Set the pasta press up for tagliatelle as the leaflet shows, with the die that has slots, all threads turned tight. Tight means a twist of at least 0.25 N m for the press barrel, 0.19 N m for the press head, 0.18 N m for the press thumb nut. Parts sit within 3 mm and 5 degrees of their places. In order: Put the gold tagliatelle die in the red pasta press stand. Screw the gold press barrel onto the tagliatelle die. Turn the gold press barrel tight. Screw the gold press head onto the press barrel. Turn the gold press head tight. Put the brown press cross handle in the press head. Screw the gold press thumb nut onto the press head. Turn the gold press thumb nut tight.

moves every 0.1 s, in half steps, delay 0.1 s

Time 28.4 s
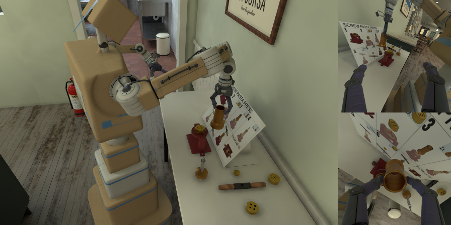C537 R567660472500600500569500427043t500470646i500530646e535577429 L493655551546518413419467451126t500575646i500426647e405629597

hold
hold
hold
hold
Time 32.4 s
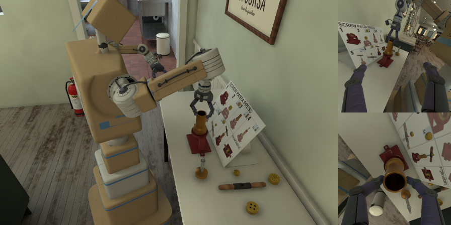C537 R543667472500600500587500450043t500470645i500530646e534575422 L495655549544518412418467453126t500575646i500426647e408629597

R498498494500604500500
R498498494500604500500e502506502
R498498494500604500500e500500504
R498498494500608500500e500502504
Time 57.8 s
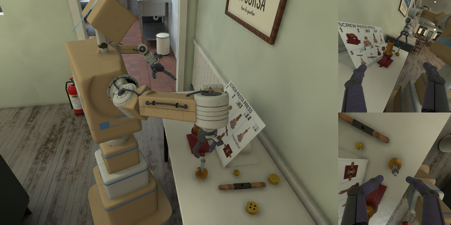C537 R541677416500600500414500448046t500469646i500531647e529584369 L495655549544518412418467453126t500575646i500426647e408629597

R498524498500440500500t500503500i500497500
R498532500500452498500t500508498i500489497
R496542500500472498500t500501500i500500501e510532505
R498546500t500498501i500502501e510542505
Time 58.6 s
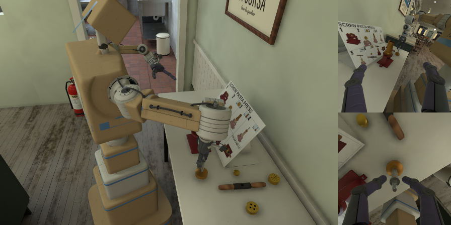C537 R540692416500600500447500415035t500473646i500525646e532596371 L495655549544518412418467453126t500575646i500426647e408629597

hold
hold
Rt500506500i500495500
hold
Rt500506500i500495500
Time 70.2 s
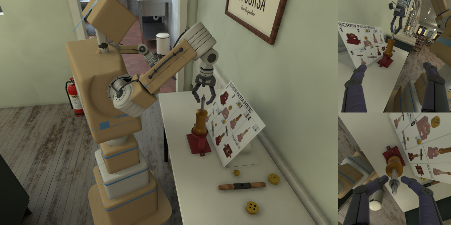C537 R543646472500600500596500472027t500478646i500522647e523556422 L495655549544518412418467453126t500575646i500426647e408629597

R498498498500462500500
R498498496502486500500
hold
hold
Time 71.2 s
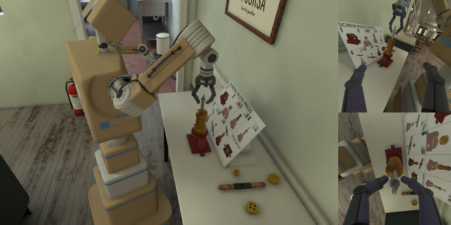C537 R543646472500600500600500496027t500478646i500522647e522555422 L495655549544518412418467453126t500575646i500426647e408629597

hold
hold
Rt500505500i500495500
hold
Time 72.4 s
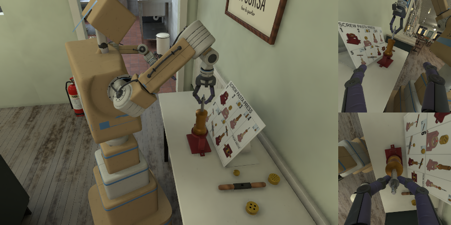C537 R543646472500600500600500496011t500485646i500512646e522555422 L495655549544518412418467453126t500575646i500426647e408629597

R498496498500518500500
R498496498500548500500i500468481
R498496498500574500500
R498494498500592500500t500523488
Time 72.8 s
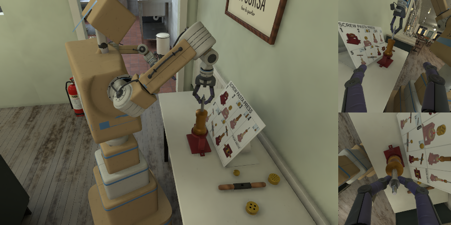C537 R543646472500600500596500472009t500486646i500512646e523555421 L495655549544518412418467453126t500575646i500426647e408629597

R498494498500600500500
R498494498500604500500
R498496498500606500500
R498496498500604500500
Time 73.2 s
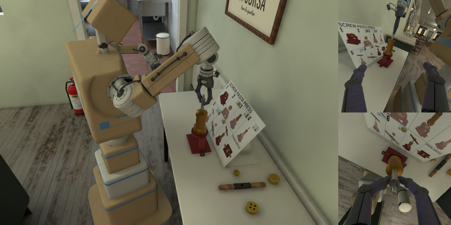C537 R543646472500600500550500414009t500486646i500512646e526559421 L495655549544518412418467453126t500575646i500426647e408629597

R500494498500604500500
R500494498500604500500
R498494498500604498500e502502502
R500496498500606498500
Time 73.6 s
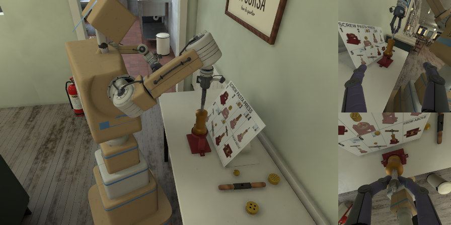C537 R543647472500600500473500404009t500487646i500512646e528563420 L495655549544518412418467453126t500575646i500426647e408629597

R500496498500604500500e496496504
R500494498502604500500
R498494496500606500500e498498504
R500496496500606500500
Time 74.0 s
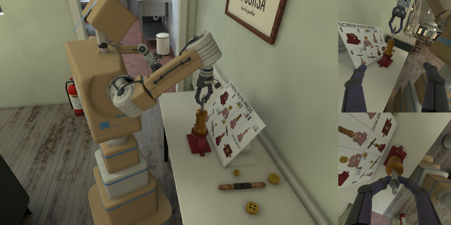C537 R543647472500600500412500452009t500487646i500513646e529563420 L495655549544518412418467453126t500575646i500426647e408629597

R498496496500602500500e498498504
R498494496500604500500
R498494496500606500500e498498504
R498496496500606500500e498498504
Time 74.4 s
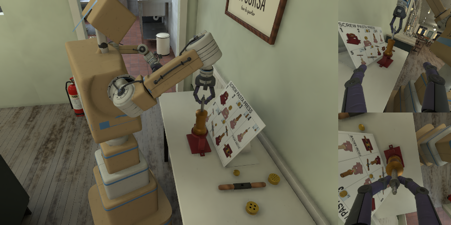C537 R543647472500600500404500529009t500487646i500512646e529563420 L495655549544518412418467453126t500575646i500426647e408629597

R498496496500604500500e496496504
R498494496500604500500
R498494496500602500500e502504504
R498496496502604500500e500500504
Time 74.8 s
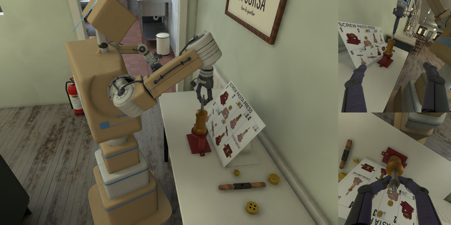C537 R543647472500600500453500588009t500487646i500512646e528563420 L495655549544518412418467453126t500575646i500426647e408629597

R498496498500606500500e498498504
R498494498500604500500e498500506
R498494498500604500500
R498494498500602500500e500500504
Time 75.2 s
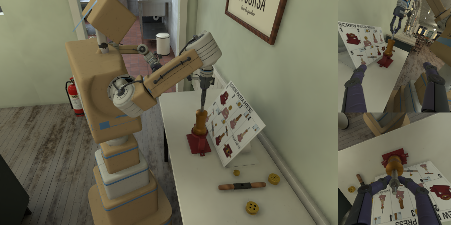C537 R543647472500600500530500595009t500486646i500512646e528563420 L495655549544518412418467453126t500575646i500426647e408629597

R498496498502594500500
R496496498500582500500
R498494498500556500500
R498494498500526500500
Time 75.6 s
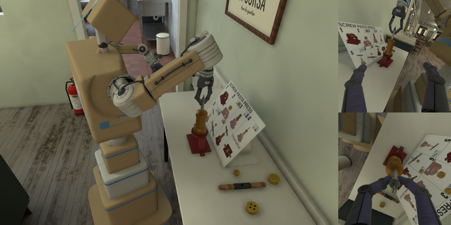C537 R543647472500600500582500557009t500487646i500512646e529564420 L495655549544518412418467453126t500575646i500426647e408629597

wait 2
Rt500518492i500474487
Rt500506498i500491497
Rt500499500i500501500
Rt500497500i500503500
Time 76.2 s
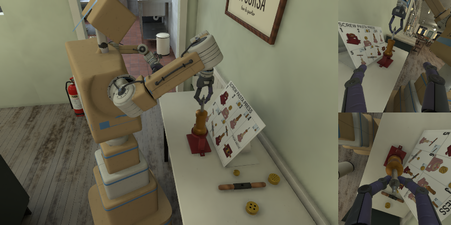C537 R543647472500600500585500552010t500486646i500513647e530565420 L495655549544518412418467453126t500575646i500426647e408629597

Rt500496499i500505499
Rt500488499i500512499
Rt500491500
Ri500507500
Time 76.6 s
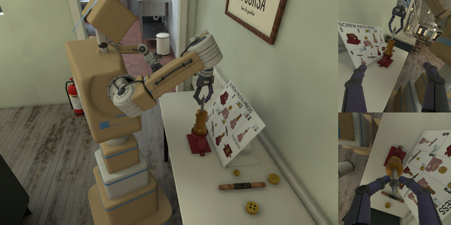C537 R543646472500600500585500552022t500480646i500519646e530564420 L495655549544518412418467453126t500575646i500426647e408629597

hold
hold
R498498496500494500500e496496504
R498496496500468500500e492490503
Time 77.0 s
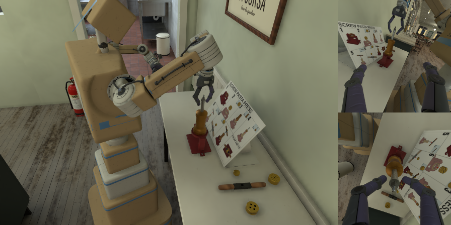C537 R543646472500600500585500552035t500474646i500525646e530564420 L495655549544518412418467453126t500575646i500426647e408629597

R498494498502440500500
R498492498502418500500
R498492496500404500500
R498492498500400498500e483480509
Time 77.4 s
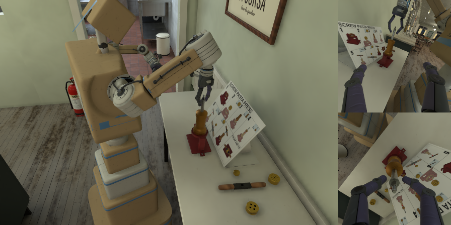C537 R543646472500600500557500582035t500474646i500525646e528562420 L495655549544518412418467453126t500575646i500426647e408629597

R498492498500396498500e481478509
R498490496500398500500e486482507
R498490496500396500500e486484507
R500492496500398500500e492492507
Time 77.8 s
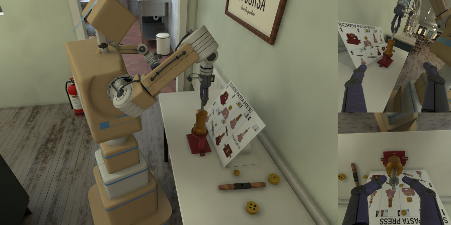C537 R543644472500600500483500599035t500474646i500525646e525557421 L495655549544518412418467453126t500575646i500426647e408629597

R498492496500398500500e496496506
R498492498500398500500e500500504
R498490498500396500500e498498506
R500490496500398500500e498500504
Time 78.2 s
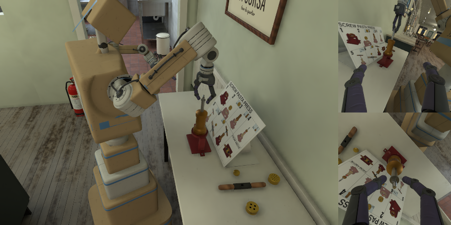C537 R543643472500600500419500558035t500474646i500525646e523556421 L495655549544518412418467453126t500575646i500426647e408629597

R500492496500398500500e496498504
R498492498500398500500e498498504
R498490498500396498500e498498504
R498492496500398498500e500500502
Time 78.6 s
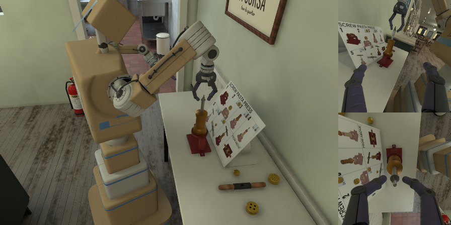C537 R543641472500600500401500484035t500474646i500525646e522555421 L495655549544518412418467453126t500575646i500426647e408629597

R498492496500402500500e496498504
R498492498500414500500e500502504
R498494498500434500500
R498496496500462500500
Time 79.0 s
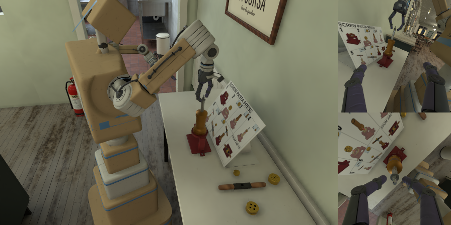C537 R543640472500600500437500423035t500474646i500525646e522554421 L495655549544518412418467453126t500575646i500426647e408629597

R498498496500488500500
hold
hold
Rt500505500i500496500
hold
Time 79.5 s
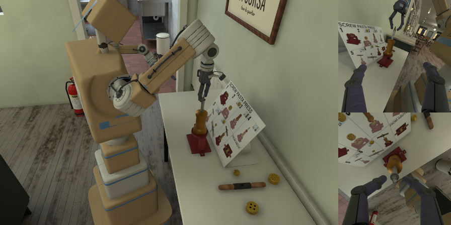C537 R543640472500600500451500413035t500474646i500525646e522554421 L495655549544518412418467453126t500575646i500426647e408629597

Rt500505500
Rt500505500i500496500
Rt500505500i500496500
Rt500505500
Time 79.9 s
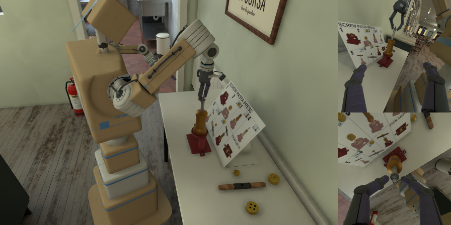C537 R543640472500600500451500413025t500480646i500521646e522554421 L495655549544518412418467453126t500575646i500426647e408629597

Rt500505500i500496500
Rt500505500i500496500
Rt500505500
Rt500505500i500496500
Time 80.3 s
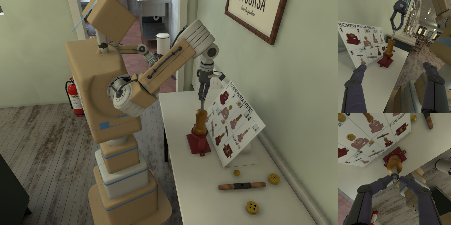C537 R543640472500600500451500413014t500487646i500517646e522554421 L495655549544518412418467453126t500575646i500426647e408629597

Rt500499500i500496501
Rt500499500i500496501
R498498496i500495500
Ri500494500
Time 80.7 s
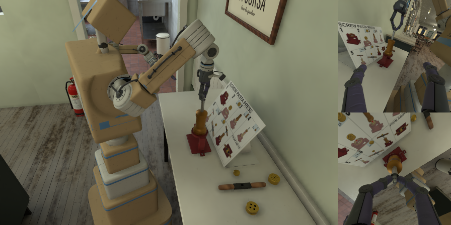C537 R543640472500600500451500413009t500487647i500512647e522554421 L495655549544518412418467453126t500575646i500426647e408629597

Rt500505498i500493497
Rt500514494i500481491
Rt500522489i500470482
Rt500523487i500466478
R500498498502504500500t500523488i500465478
R500500498502530500500
R500500498502558498500
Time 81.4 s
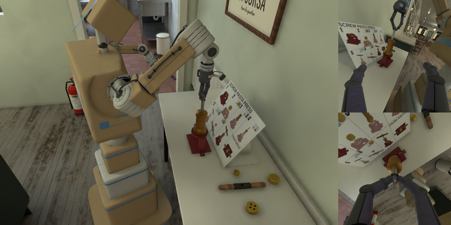C537 R543640472500600500450499414006t500489646i500512647e522554421 L495655549544518412418467453126t500575646i500426647e408629597

R500502498500578498500
R500504498502594500500
R500506498502598500500
R500506498500598498500
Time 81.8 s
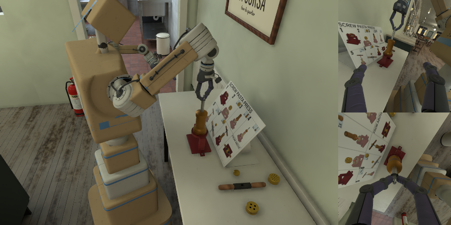C537 R543640472499600500411499454006t500489646i500512647e524557421 L495655549544518412418467453126t500575646i500426647e408629597

R500508498500598498500e506510502
R500510496500598498500e502504500
R500510496500600498500e506508500
R500510496500602498500e506508502
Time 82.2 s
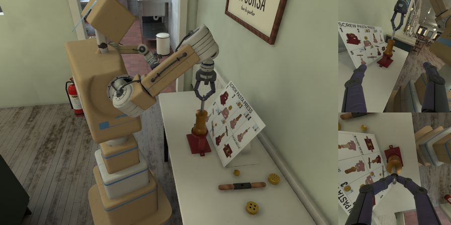C537 R543640472499600500403499525006t500489646i500511647e525558420 L495655549544518412418467453126t500575646i500426647e408629597

R500510496500600498500e504506504
R500510496500600500500e502504506
R500510496498588500500e504508506
R500510496498578500500e503508508
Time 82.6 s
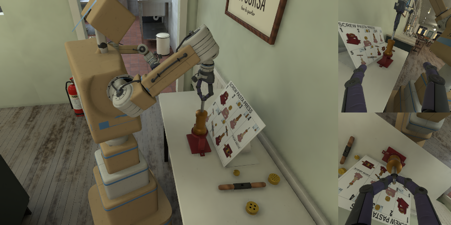C537 R543640472499600501446499584006t500489646i500511647e526559420 L495655549544518412418467453126t500575646i500426647e408629597

R500510496498560498500e500502506
R500510496498540498500e499502508
R500510496498532500500
R500510496498532500500
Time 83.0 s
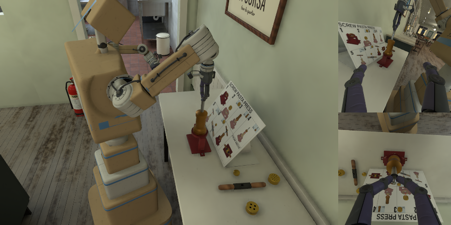C537 R543640472500600501488499599006t500489646i500511647e526558420 L495655549544518412418467453126t500575646i500426647e408629597

R500510496498532500500
R500510496498530500500
R498510496498530498500e499502508
R498510496498532498500e495496510
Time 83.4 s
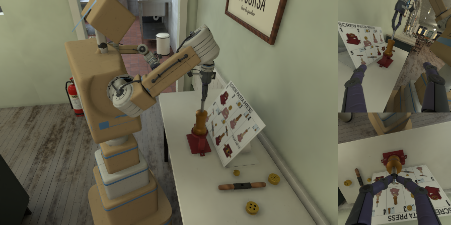C537 R543640472499600501510499599006t500489646i500511647e527560420 L495655549544518412418467453126t500575646i500426647e408629597

R498510496498532500500e497500510
R498510496498530500500e503508508
R498510496498520500500
hold
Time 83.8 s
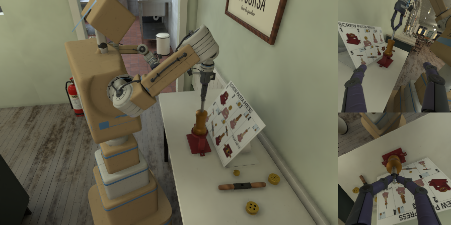C537 R543640472500600501531499595006t500489646i500511647e526558420 L495655549544518412418467453126t500575646i500426647e408629597

hold
R498508498t500518491i500472485
R498506498t500506498i500490496
R496502498t500499500i500501500
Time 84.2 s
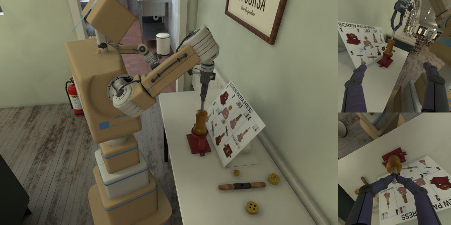C537 R544640472500600501534499594006t500488646i500511647e526559420 L495655549544518412418467453126t500575646i500426647e408629597

R496498496t500497500i500504500
R496478498t500495500i500506500
R498454494500500500500t500484499i500517499
R508444476500494500500t500483499e476468492
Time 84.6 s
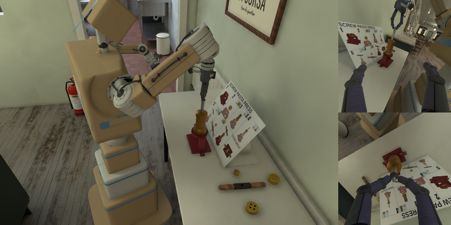C537 R544637472500600500534500594016t500483646i500516647e525558420 L495655549544518412418467453126t500575646i500426647e408629597

R521454457500488500500t500489500i500511500e479470481
R536488436500486500500t500497500
R545528423500486500500
R545550419500488500500t500501500
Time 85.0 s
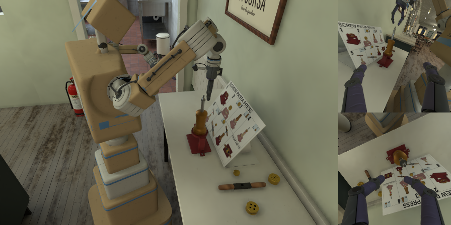C537 R549632462500600501526499597043t500470646i500529647e522553414 L495655549544518412418467453126t500575646i500426647e408629597

R543560421498490500500
R541564424498490500500
R539566428500490500500
R539568430500490498500e529552458
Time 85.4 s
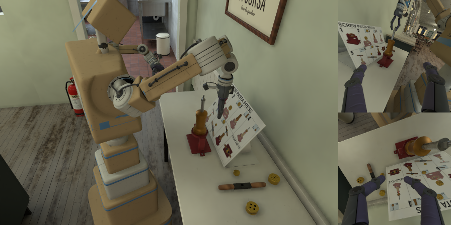C537 R559645445499600500518500598042t500470646i500529647e528560402 L495655549544518412418467453126t500575646i500426647e408629597

R539572430500490498500e528558462
R538570434500492498500e524560465
R536572436500492498500e522566467
R536574434500492498500e518564473
